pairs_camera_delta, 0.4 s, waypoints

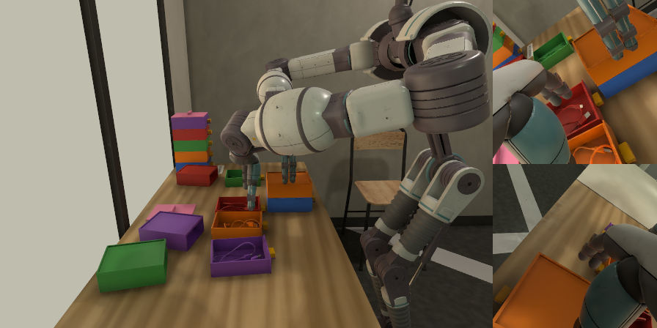R 143 24 1135, 6 94 34, -2 34 -94, 119, tips 22 -25 145, 30 139 148, 6 138 150. L 14 93 995, 2 95 30, 0 30 -95, 119, tips 22 20 148, 30 -136 150, 6 -136 151. Base. Camera 509, -3 -95 -31

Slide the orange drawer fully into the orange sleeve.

R: position x=+0 y=-20 z=-6 rotation rx=-0.4 ry=-0.1 rz=+0.1 thumb thumb_x=+0 thumb_y=+2 thumb_z=+1 index index_x=+0 index_y=+0 index_z=-1 middle middle_x=+0 middle_y=+2 middle_z=-1 | L: position x=+0 y=+2 z=+1 rotation rx=+0.0 ry=+0.0 rz=-0.1 thumb thumb_x=+0 thumb_y=+0 thumb_z=+0 index index_x=+0 index_y=+0 index_z=+0 middle middle_x=+0 middle_y=+0 middle_z=+0 | base forward=+0 left=+0 turn_left=+0.0
